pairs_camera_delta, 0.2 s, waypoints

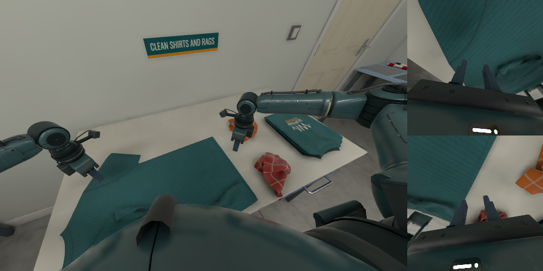R 146 41 597, 0 70 71, 40 -66 64, 37. L -395 146 498, 1 71 71, 86 36 -37, 37. Base. Head -14 46. Camera 1377, 0 -70 -72

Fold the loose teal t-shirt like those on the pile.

R: position x=-19 y=-12 z=+14 rotation rx=+0.0 ry=-5.2 rz=-5.4 | L: position x=-10 y=-14 z=+15 rotation rx=+0.5 ry=+3.1 rz=+3.9 | base forward=+0 left=+0 turn_left=+0.0 | head pan=+0.3 tilt=-0.2
